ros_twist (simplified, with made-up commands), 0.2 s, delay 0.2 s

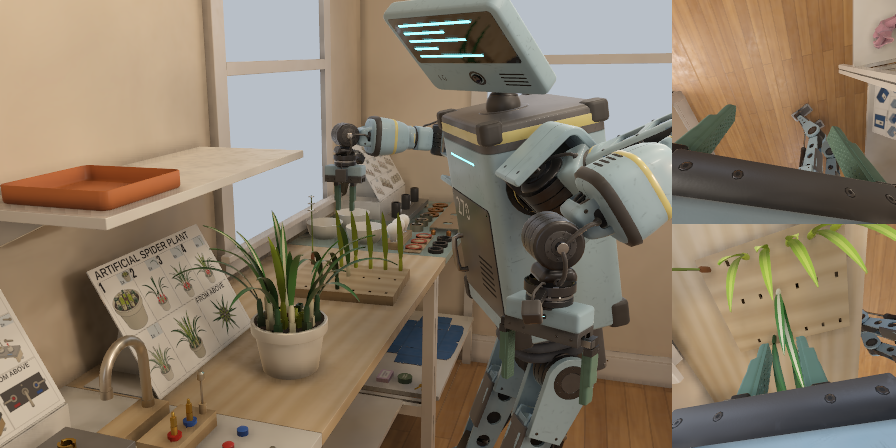R 300 -553 254, 2 4 -100, -91 42 0, 31. L 137 523 228, 0 2 -100, 63 -78 -2, 110. Base. Camera 517 1375 686, -9 -97 -24, -99 10 -2

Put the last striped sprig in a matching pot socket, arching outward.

right_twist: {linear: {x: 0.001, y: -0.011, z: -0.005}, angular: {x: 0.00, y: 0.00, z: -0.02}}
right_gripper: {position: 0.031}
left_twist: {linear: {x: 0.000, y: 0.000, z: 0.000}, angular: {x: 0.00, y: 0.00, z: 0.00}}
left_gripper: {position: 0.110}
cmd_vel: {linear: {x: 0.000, y: 0.000}, angular: {z: 0.00}}
